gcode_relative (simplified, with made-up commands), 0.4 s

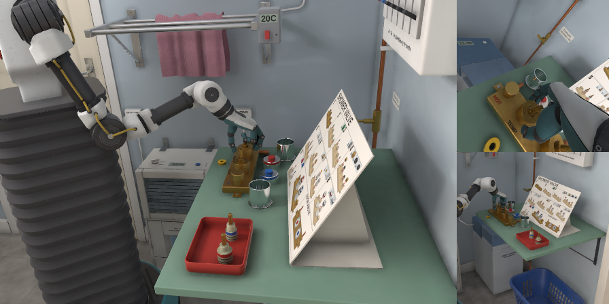R 516 -286 63, -1 -1 -100, 97 -25 0, 54, tips 15 12 124, 24 81 125, 7 82 125, -10 40 66, -21 39 59. Base. Camera 10 -1320 592, 36 83 -43, 90 -42 -7

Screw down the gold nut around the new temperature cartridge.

G91 G1 X-0.2 Y-0.1 Z0.1 A-0.2 B0.2 C45.4 S54.7
